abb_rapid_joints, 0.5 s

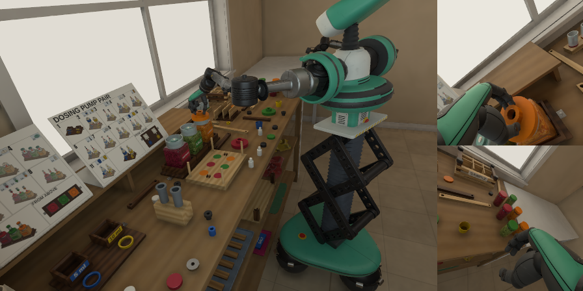R joints 36 76 -23 124 58 -81 49, 460 -325 208, 0 -1 -100, 98 -18 0, 32, tips 16 23 125, 23 70 126, 6 70 126, -10 40 66, -22 39 60. L joints 116 81 -113 101 63 -66 58, 516 463 187, 1 -1 -100, -85 -52 0, 30, tips 15 -24 124, 23 -69 125, 6 -69 125, -10 -43 55, -22 -42 51. Torso joints 311. Base. Camera -579 1076 670, 74 -47 -48, -58 -81 -10
T_ROB_R: MoveAbsJ [36.1,76.4,-22.9,124.1,58.2,-80.9,48.6], vmax, fine, tool0;
T_ROB_R: g_MoveTo 31.8;
T_ROB_R: Set_thumb [15.6,23.3,124.9];
T_ROB_R: Set_index [23.3,69.7,125.6];
T_ROB_R: Set_middle [6.4,70.4,125.8];
T_ROB_R: Set_ring [-9.9,40.2,65.8];
T_ROB_R: Set_little [-21.6,39.4,59.7];
T_ROB_L: MoveAbsJ [115.5,81.0,-112.7,101.4,62.6,-66.1,58.4], vmax, fine, tool0;
T_ROB_L: g_MoveTo 29.6;
T_ROB_L: Set_thumb [15.0,-24.1,123.8];
T_ROB_L: Set_index [23.2,-68.9,125.2];
T_ROB_L: Set_middle [5.7,-68.5,125.1];
T_ROB_L: Set_ring [-9.8,-42.8,55.5];
T_ROB_L: Set_little [-21.9,-42.0,50.6];
Set_torso [311.5];
Set_base [0.0,0.0,0.0];

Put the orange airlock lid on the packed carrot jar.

T_ROB_R: g_MoveTo 31.7;
T_ROB_R: Set_thumb [15.7,23.5,125.0];
T_ROB_R: Set_ring [-10.0,40.2,65.7];
T_ROB_R: Set_little [-21.4,39.2,59.2];
T_ROB_L: MoveAbsJ [109.9,81.8,-107.5,85.1,107.8,-54.7,-23.8], vmax, fine, tool0;
T_ROB_L: g_MoveTo 14.9;
T_ROB_L: Set_thumb [17.1,-45.1,118.0];
T_ROB_L: Set_index [21.5,-55.3,121.4];
T_ROB_L: Set_middle [6.4,-57.5,121.7];
T_ROB_L: Set_ring [-10.0,-42.6,55.6];
T_ROB_L: Set_little [-21.4,-41.6,51.0];
Set_base [-0.1,-0.1,0.0];
